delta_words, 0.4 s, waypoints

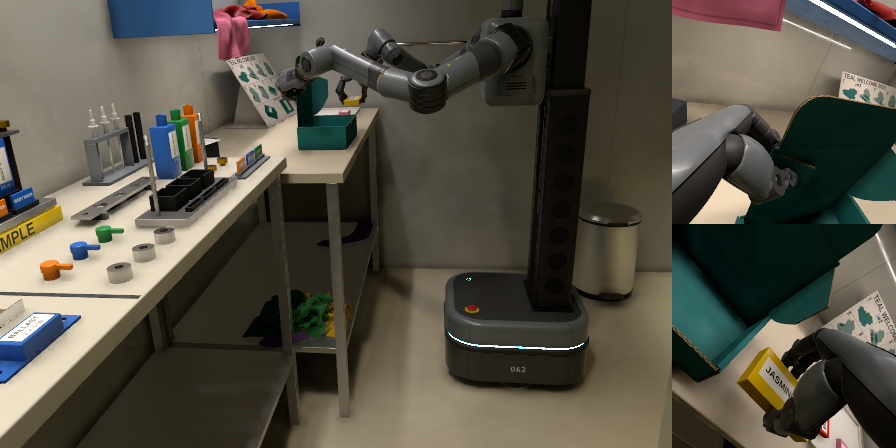R 49 269 2086, 3 97 26, -99 0 11, 50, tips 16 14 123, 27 81 125, 6 80 125, -15 78 121. L -133 201 1850, 15 57 81, 98 2 -19, 1, tips 16 -34 123, 24 -51 124, 6 -51 123, -13 -51 121. Base. Camera 1187, -2 33 94, 100 5 0

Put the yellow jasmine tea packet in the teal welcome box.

R left 27 down 4 near 114 tipright 1 close 15t501512499i500494500m500494499r500498501 L left 1 down 1 tipaway 0 close 1t504466484i498520489m500517488r500502499
